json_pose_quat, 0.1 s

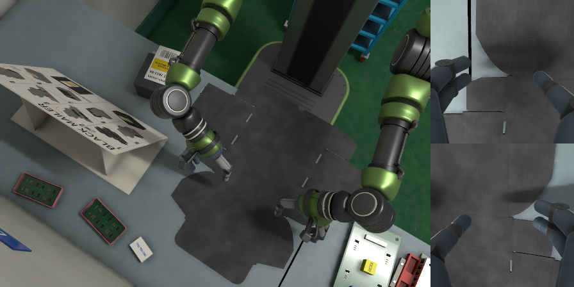R 644 -51 871, 21 25 -94, 3 -97 -25, 77, tips 0 -48 146, 12 46 147, -12 46 147. L 650 202 863, 26 -10 -96, -5 -100 9, 76, tips 0 47 145, 12 -46 147, -12 -46 147. Base. Camera 853 77 1812, -28 -15 -95, -51 86 1
{"right": {"position": [0.644, -0.051, 0.871], "rotation": [0.128, -0.986, -0.003, -0.107], "gripper": 0.077, "thumb": [0.000, -0.048, 0.146], "index": [0.012, 0.046, 0.147], "middle": [-0.012, 0.046, 0.147]}, "left": {"position": [0.650, 0.202, 0.863], "rotation": [0.046, 0.990, -0.018, 0.130], "gripper": 0.076, "thumb": [0.000, 0.047, 0.145], "index": [0.012, -0.046, 0.147], "middle": [-0.012, -0.046, 0.147]}, "base": [0.000, 0.000, 0.000]}

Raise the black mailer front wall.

{"right": {"position": [0.643, -0.051, 0.870]}, "left": {"position": [0.651, 0.202, 0.861], "gripper": 0.075, "thumb": [0.000, 0.045, 0.145], "index": [0.012, -0.044, 0.147], "middle": [-0.012, -0.044, 0.147]}}
